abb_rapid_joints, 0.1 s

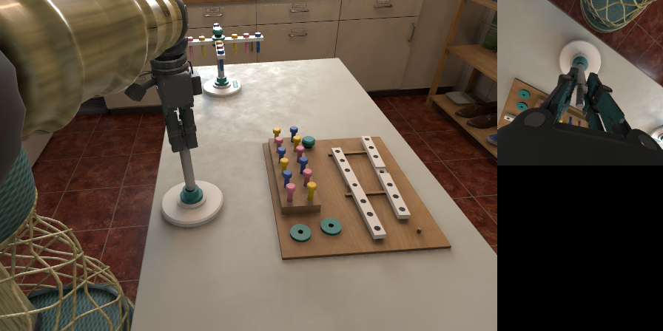R joints 117 32 74 125 -72 -76 -108, 540 -1 186, 0 1 -100, -26 97 1, 19. Torso joints 588. Base. Camera 624 -602 573, 6 78 -62, 99 -10 -2
MoveAbsJ [117.1,32.4,74.2,125.1,-71.6,-76.5,-107.8], vmax, fine, tool0;
g_MoveTo 18.6;
Set_torso [588.4];
Set_base [0.0,0.0,0.0];

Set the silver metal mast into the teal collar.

MoveAbsJ [117.1,32.5,74.1,125.3,-71.8,-76.4,-107.7], vmax, fine, tool0;
g_MoveTo 0.0;
